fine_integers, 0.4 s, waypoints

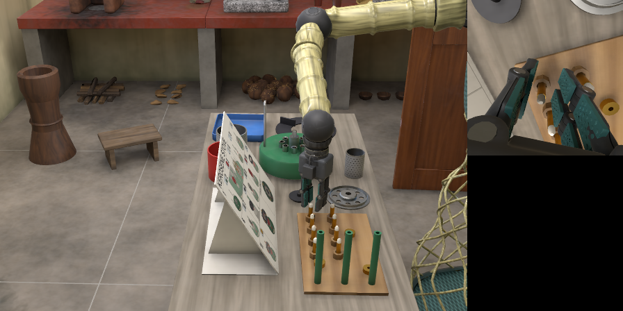R 695 92 68, -1 0 -100, -70 71 0, 30. Camera 1159 1412 943, -16 -87 -47, -98 19 -2
69458,9247,6758,11884,-29011,24,3003

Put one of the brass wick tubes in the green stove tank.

69470,9224,5333,11901,-29031,20,3003
